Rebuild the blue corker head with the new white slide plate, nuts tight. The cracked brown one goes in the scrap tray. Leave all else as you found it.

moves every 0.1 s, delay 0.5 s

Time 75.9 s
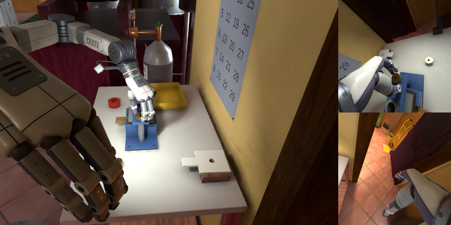C535 R475551293500600500592500461096t515488623i521606624m504606625r487607622l472604602e399549257 L480619419499600501437499578037t515480624i524428625m506427625r490459566l479461560e401565487

L500499500500562500500
L499500500501562500500e541487461
L500500500501563501500
L500500500501563500500
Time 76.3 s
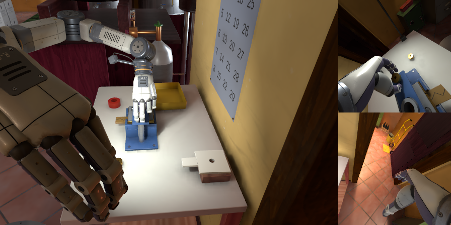C535 R475551293500600500592500461096t515488623i521606624m504606625r487607622l472604602e399549257 L480619419500600501504499600037t515480624i524428625m506427625r490459566l479461560e414561482

L500500500501563500500e525493468
L500501500501560500500t500497500i500503500m500503500
L500500500501543500500t500490500i500504500m500510500
L500500500501522500500t500496500i500504500m500504500
